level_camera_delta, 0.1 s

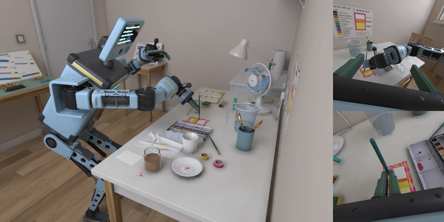R 182 487 1189, 70 66 -27, -47 14 -87, 6. L -42 231 1392, 34 19 -92, -94 6 -34, 110. Base. Camera 573, 0 39 92, 100 1 0

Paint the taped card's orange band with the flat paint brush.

R490500480500500500494 L500500500 B500500500
